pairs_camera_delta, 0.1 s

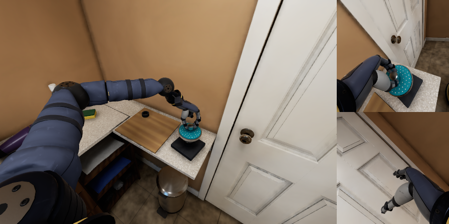R 588 43 146, 35 -59 73, 92 7 -38, 96, tips 15 -12 123, 21 106 124, 4 106 125, -13 107 122, -28 104 102. L 102 64 646, 6 89 45, -96 18 -23, 21, tips 14 -29 124, 24 -65 125, 7 -65 125, -10 -43 56, -22 -42 51. Base. Head 33 38. Camera 597, 0 -79 -61

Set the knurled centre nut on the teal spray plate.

R: position x=+1 y=+0 z=+0 | L: position x=+1 y=+2 z=+1 rotation rx=-0.3 ry=+17.2 rz=+13.4 grip=-15 thumb thumb_x=+0 thumb_y=-13 thumb_z=-3 index index_x=-1 index_y=+5 index_z=-2 middle middle_x=+0 middle_y=+7 middle_z=-2 ring ring_x=+0 ring_y=+0 ring_z=+0 little little_x=+0 little_y=+0 little_z=+0 | base forward=+0 left=+0 turn_left=+0.0
